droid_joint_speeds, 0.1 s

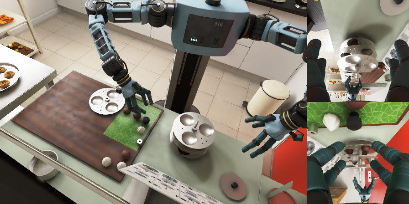R joints 64 87 -80 119 -63 43 36, 435 -231 108, 28 65 -70, -92 39 0, 43, tips 18 -30 131, 19 30 131, -19 30 131, -19 -30 131. L joints 109 34 -116 66 -48 79 9, 565 170 190, -10 -37 -92, 97 -26 0, 112, tips 19 66 131, 19 -66 131, -19 -66 131, -19 66 131. Torso joints 666. Base. Camera 973 -188 776, -65 -1 -76, -12 99 9

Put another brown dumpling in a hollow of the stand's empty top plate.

[-0.14, 0.22, -0.06, -0.29, 0.60, 0.20, -0.87, 0.61, 0.000, 0.000, 0.000, 0.000, 0.000, 0.000, 0.000, 0.000, 0.000, 0.000, 0.000, 0.000, 0.00, 0.00, 0.00, 0.00, 0.00, 0.00, 0.00, 0.00, 0.000, 0.000, 0.000, 0.000, 0.000, 0.000, 0.000, 0.000, 0.000, 0.000, 0.000, 0.000, 0.000, 0.000, 0.000, 0.00]
